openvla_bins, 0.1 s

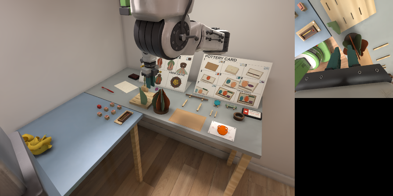R 20 -78 963, 4 83 55, 75 -39 53, 23. Base. Camera 1452, -4 -83 -55

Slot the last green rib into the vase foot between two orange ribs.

119 126 133 127 115 119 62 128 128 128
